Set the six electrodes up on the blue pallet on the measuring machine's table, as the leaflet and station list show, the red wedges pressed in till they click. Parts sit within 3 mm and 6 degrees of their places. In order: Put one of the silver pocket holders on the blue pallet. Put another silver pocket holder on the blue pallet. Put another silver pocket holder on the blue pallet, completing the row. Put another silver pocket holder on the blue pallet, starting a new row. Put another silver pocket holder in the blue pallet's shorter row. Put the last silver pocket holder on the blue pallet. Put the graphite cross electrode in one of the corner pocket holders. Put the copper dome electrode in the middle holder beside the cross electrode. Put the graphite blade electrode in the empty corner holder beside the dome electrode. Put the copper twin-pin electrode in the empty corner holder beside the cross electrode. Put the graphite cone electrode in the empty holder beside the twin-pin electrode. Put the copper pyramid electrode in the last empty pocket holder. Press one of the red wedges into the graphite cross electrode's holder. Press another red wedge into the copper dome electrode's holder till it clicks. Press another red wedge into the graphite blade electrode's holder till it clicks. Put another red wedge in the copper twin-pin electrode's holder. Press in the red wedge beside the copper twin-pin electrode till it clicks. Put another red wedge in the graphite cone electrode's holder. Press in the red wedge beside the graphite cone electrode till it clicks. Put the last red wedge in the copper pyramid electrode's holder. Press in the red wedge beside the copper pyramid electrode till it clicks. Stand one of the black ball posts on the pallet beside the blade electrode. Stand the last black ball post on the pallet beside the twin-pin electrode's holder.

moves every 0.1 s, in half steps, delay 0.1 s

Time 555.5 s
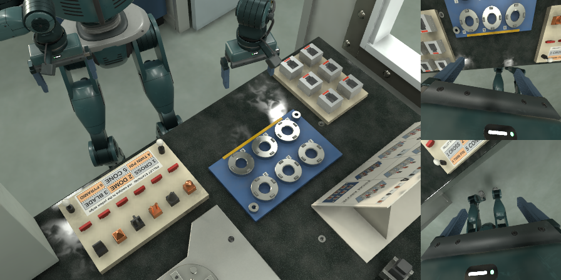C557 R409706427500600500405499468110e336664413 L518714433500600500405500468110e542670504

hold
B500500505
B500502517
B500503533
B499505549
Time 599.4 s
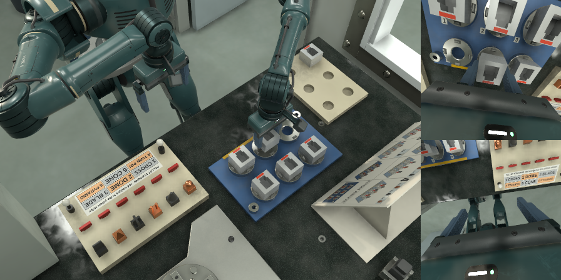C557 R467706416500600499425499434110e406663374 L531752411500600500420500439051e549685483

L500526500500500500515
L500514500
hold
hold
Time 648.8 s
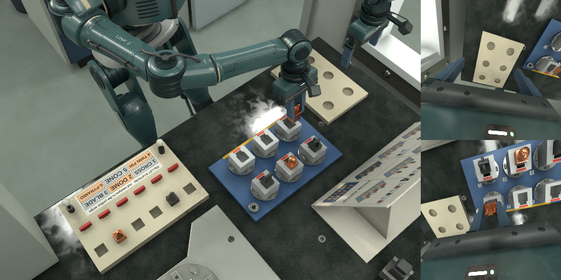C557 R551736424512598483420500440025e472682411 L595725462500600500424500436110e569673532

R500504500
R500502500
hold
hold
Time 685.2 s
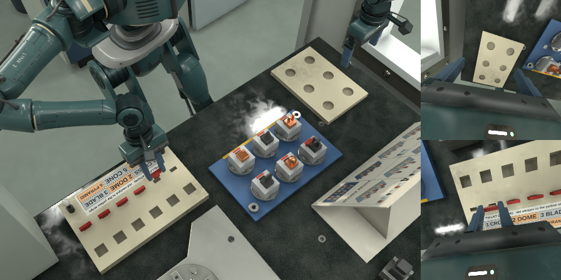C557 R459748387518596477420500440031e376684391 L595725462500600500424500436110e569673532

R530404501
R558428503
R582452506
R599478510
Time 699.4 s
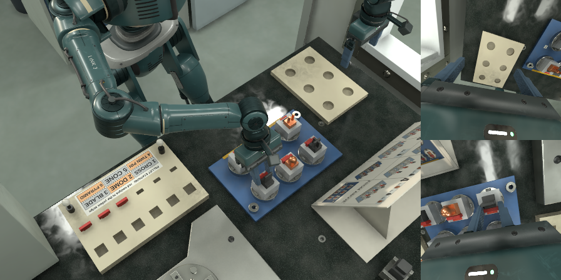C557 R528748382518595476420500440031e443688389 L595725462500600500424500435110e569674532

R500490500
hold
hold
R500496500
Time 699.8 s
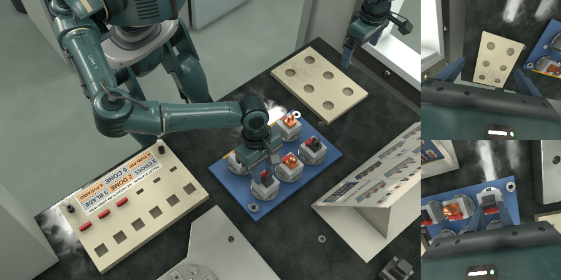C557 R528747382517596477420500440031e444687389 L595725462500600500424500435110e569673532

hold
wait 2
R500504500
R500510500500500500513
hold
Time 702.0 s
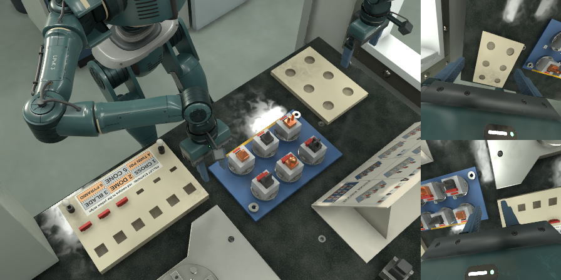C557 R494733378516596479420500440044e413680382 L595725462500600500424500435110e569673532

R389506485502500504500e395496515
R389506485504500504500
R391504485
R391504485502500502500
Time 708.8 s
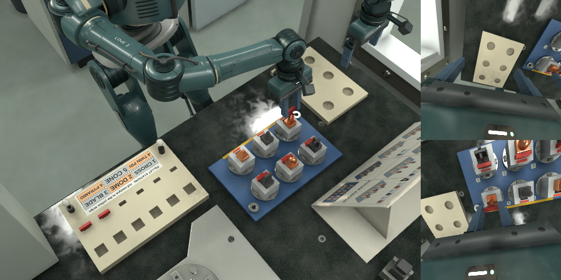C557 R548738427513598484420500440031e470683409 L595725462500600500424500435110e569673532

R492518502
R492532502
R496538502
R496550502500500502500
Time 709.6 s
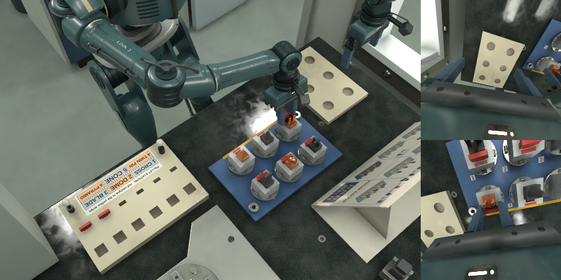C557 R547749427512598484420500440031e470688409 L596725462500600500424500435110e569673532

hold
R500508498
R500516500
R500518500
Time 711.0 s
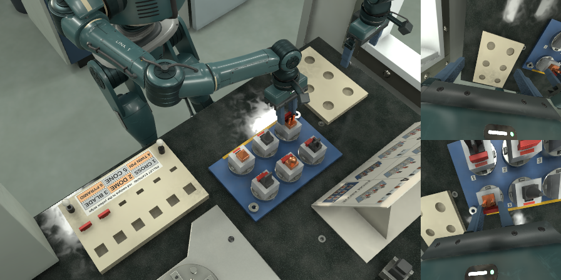C557 R547747427513598484420500440031e470687409 L595725462500600500424500435110e569673532

hold
R500498500
hold
hold
hold
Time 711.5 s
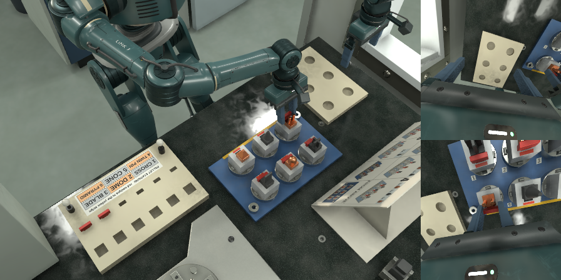C557 R547747427513598484420500440031e470687409 L595725462500600500424500436110e569673532

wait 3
R500490500
R500480500
R500468500
R500466500
R502472500
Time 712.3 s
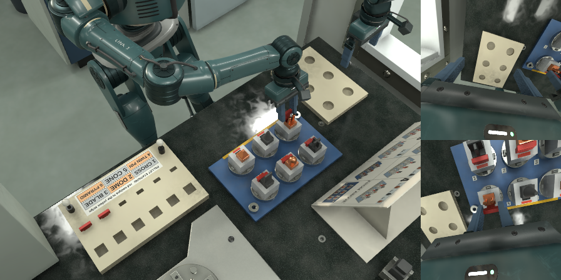C557 R547743427513598484420500440031e470685408 L595725462500600500424500435110e569673532

R500484500
R500492500
R500494500
hold
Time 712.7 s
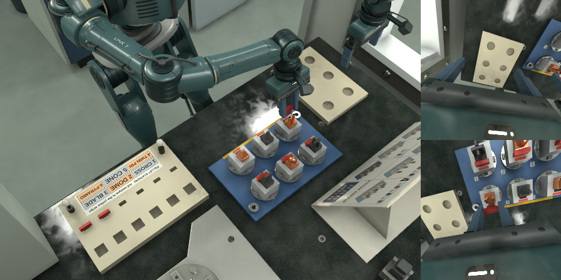C557 R547739427512598484420500440031e470683408 L595725462500600500424500435110e569673532

R500498500
R500498500
hold
hold
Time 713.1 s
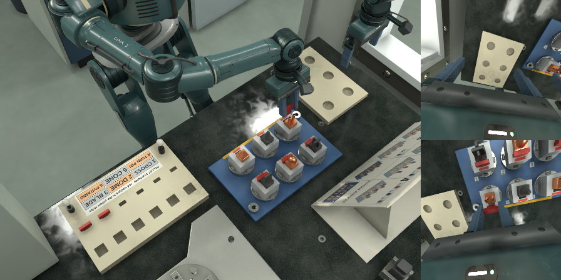C557 R547738427512598484420500440031e470682408 L595725462500600500424500435110e569673532

hold
R500516500
R500530500
R500540500
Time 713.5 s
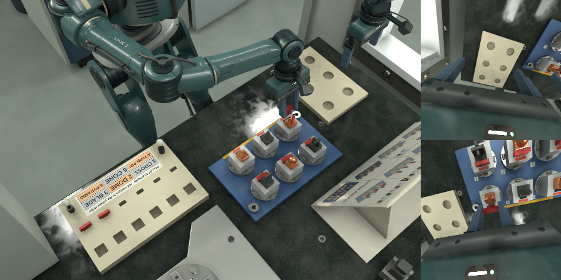C557 R547740427512598484420500440031e470683408 L595725462500600500424500435110e569673532

R500540500
R500536500
R500528500
R500516500
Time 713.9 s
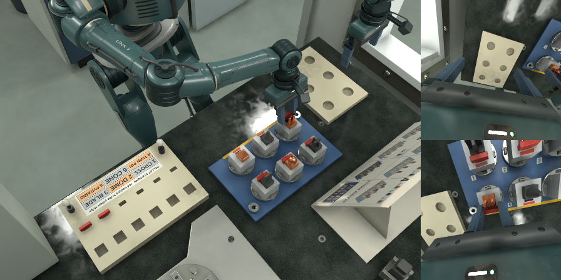C557 R547748427512598484420500440031e470687409 L595725462500600500424500435110e569673532

hold
hold
R500500500500500500513
hold
hold
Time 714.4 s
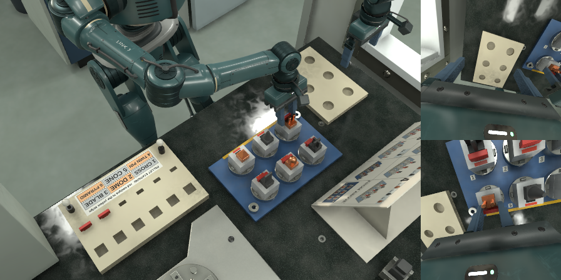C557 R547749427513598484420500440034e470688409 L595725462500600500424500435110e569673532

hold
R498496502
R496486506
R494478506
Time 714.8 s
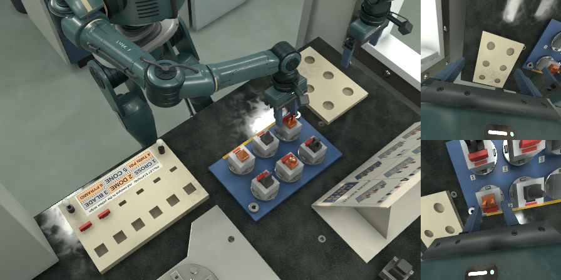C557 R547749427513598484420500440044e470688409 L595725462500600500424500435110e569673532

R494478506
R496484506
hold
hold
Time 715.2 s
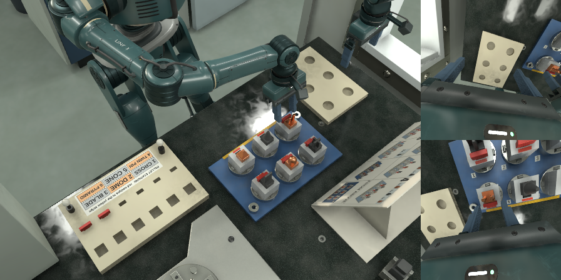C557 R546745429513598484420500440044e469685408 L595725462500600500424500435110e569673532

R500500500500500500470
hold
hold
hold
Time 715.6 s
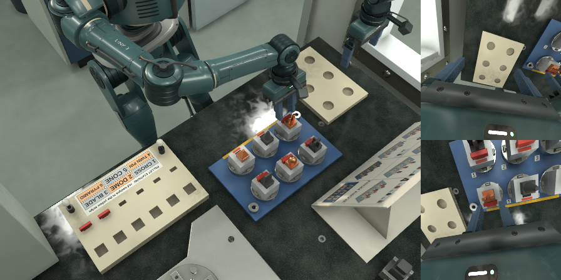C557 R546745429513598484420500440030e469685408 L595725462500600500424500435110e569673532

hold
hold
R500502500
R500512500
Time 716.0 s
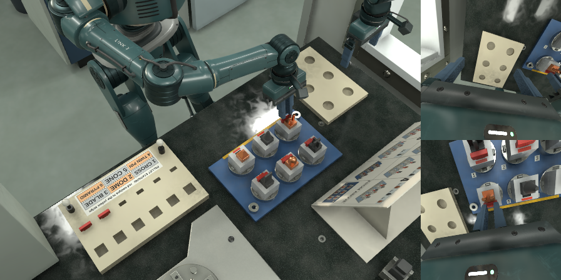C557 R546745429513598484420500440014e469685408 L595725462500600500424500435110e569673532

R500524500
R500528502
R500534502
R500534500
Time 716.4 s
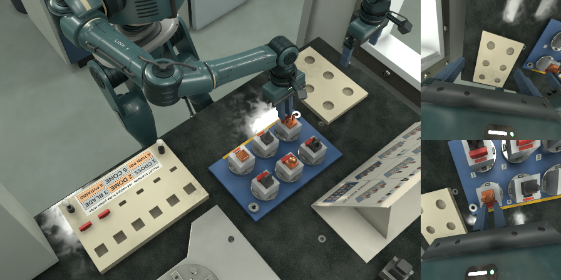C557 R545746429513598483420501440014e469686408 L595724462501600500424500436110e569673532

hold
R500522500
R500510500
R500498500
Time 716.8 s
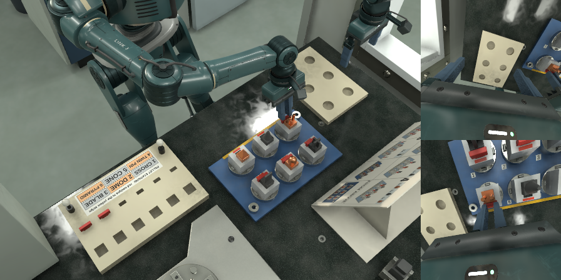C557 R545746429513598483420500440014e469686408 L595725462500600500424500436110e569673532

R500490500500498502530
hold
R500494502500500500500
R500498500
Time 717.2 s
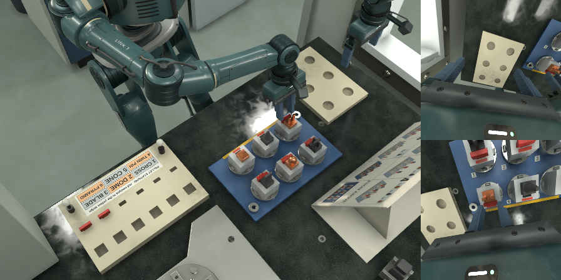C557 R545745429513598483420500439033e470685408 L595725462500600500424500435110e569673532

hold
hold
R500502500
R504508496
R506514492
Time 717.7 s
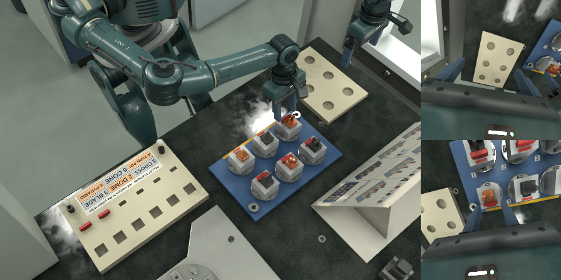C557 R546745429513598483420500440044e469685408 L595725462500600500424500435110e569673532

R506516492
R506514494
R504508496
hold
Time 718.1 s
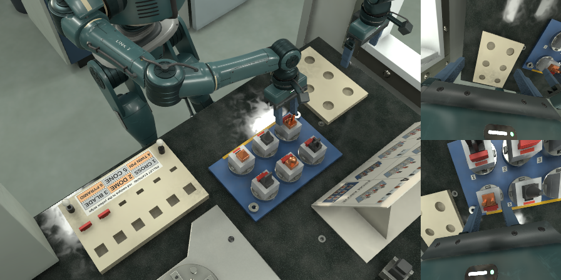C557 R547748427513598483420500440044e470687409 L595725462500600500424500436110e569673532

hold
R500500500500500500460
R500500500500500500460
R500500500500500500460
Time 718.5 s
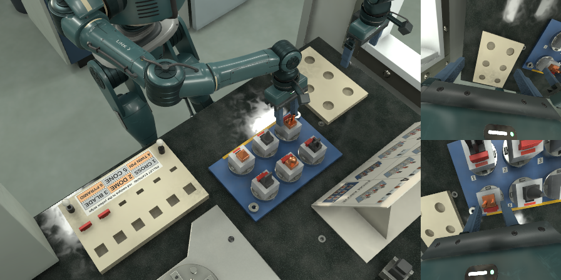C557 R547748427513598483420500440038e470687409 L595725462500600500424500436110e569673532

R500500500500500500467
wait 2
R500498500
R500494500
R500492500
hold
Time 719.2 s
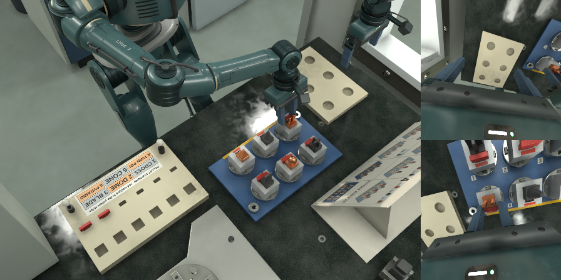C557 R547748427512598483420500440031e470687409 L595725462500600500424500435110e569673532

R500494500
R500494500
hold
hold
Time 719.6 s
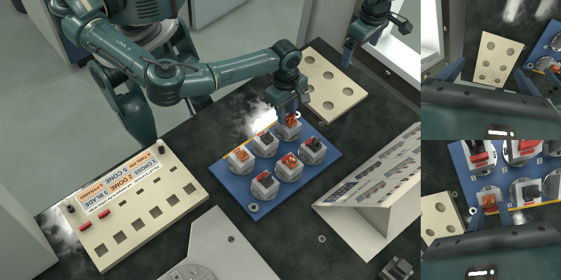C557 R547747427512598484420500440031e470687409 L595725462500600500424500435110e569673532

hold
R500504500
R500508500500500500513
R500508500
hold
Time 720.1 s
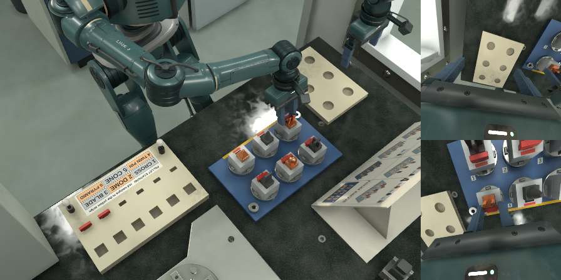C557 R547748427512598484420500440036e470687409 L595725462500600500424500435110e569673532

hold
R500498500
R500486500
R500470500
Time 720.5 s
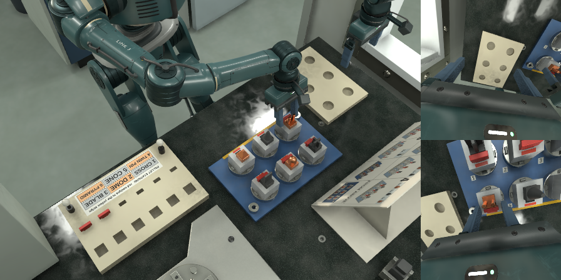C557 R547748427512598484420500440044e470687409 L595725462500600500424500435110e569673532

R500450500
R498438498
R484440491
R463454480
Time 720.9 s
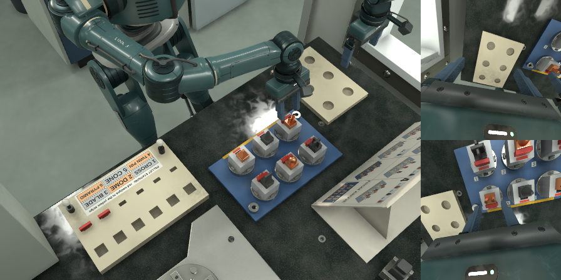C557 R547739427513598483420500440044e470682408 L595725462500600500424500435110e569673532

R438472465
R418486454
R406498448
R404502448
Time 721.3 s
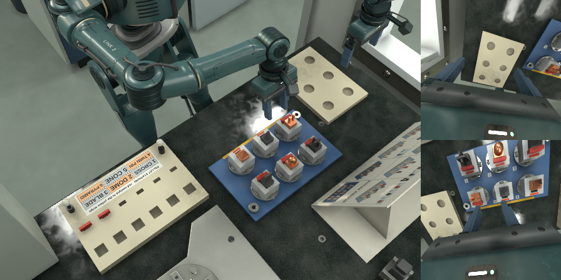C557 R532732419513598483420500439044e454678395 L595725462500600500424500436110e569673532

R402504448502500502500
R402504448
R404504448
R404504448
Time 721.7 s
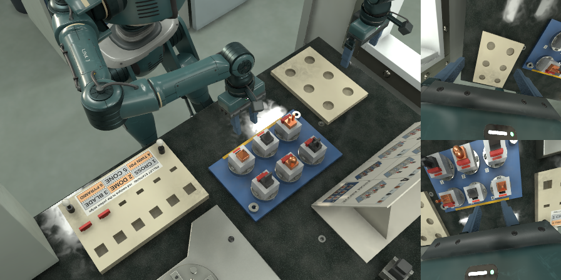C557 R514732409513598484420500439044e439678387 L595725462500600500424500435110e569673532

R404504446
R404504448502502502500
R404504448
R402504446
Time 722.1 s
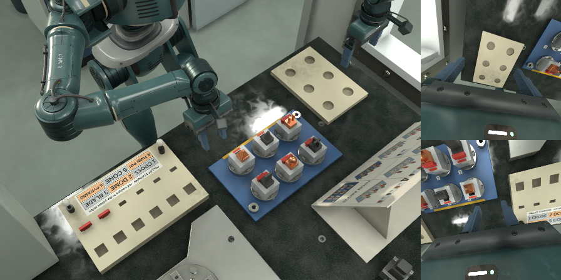C557 R494733398513598485420501440044e416679382 L595725462500600500424500435110e569673532

R402504446500500502500
R404504448
R404504448500500504500
R404502448
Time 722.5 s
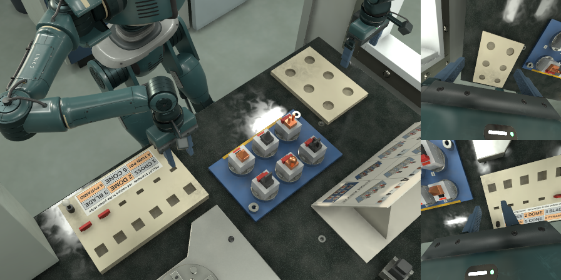C557 R474734387512598485420501440044e392681384 L595725462500600500424500435110e569673532

R404502448
R404502448
R404504448
R404504446502500502500
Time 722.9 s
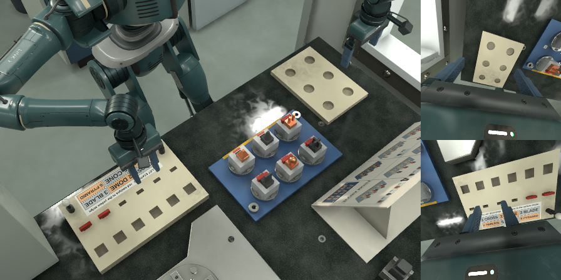C557 R454734376511598485420500440044e372681392 L595725462500600500424500435110e569673532

R404508448
R410516452
R426534461
R449548474
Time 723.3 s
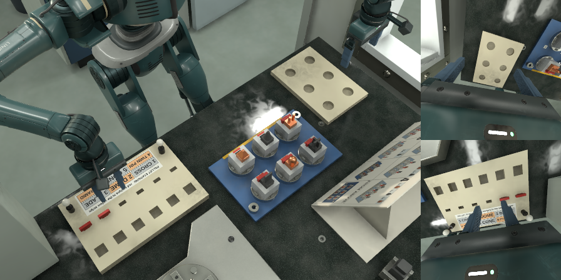C557 R434737366511598486420501440044e358681403 L595725462500600500424500435110e569673532

R473544487
R490532494
R500518500
hold
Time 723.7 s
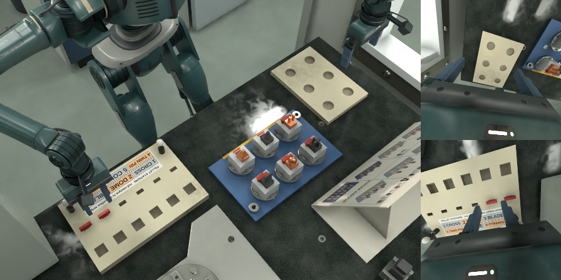C557 R427745362511598486420501440044e355681406 L595725462500600500424500435110e569673532

hold
R500500500
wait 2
R500516500
R500532502
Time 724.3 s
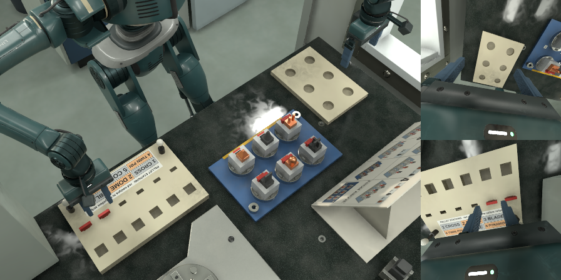C557 R427746362511598486420501440044e356682406 L595725462500600500424500435110e569673532

R500550502
R500556502
R500548502
R500532500
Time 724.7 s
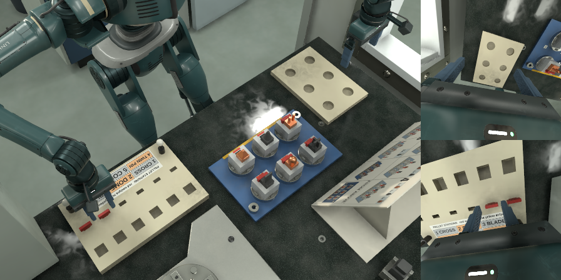C557 R427755362511598486420501440044e357682404 L595725462500600500424500435110e569673532

R500516500
hold
hold
R500498500500500502460
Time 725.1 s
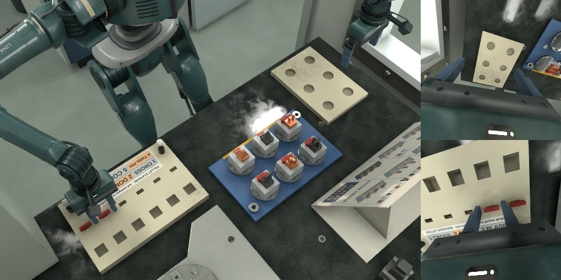C557 R427760362511598486420501440044e358683403 L595725462500600500424500436110e569673532

R500498500500500502460
R500500500500500500461
hold
hold
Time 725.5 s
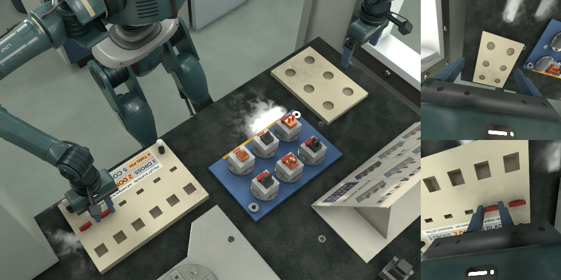C557 R427760362510599486420500440031e358683403 L595725462500600500424500435110e569673532

hold
hold
R500482500
R500458500
R502426498
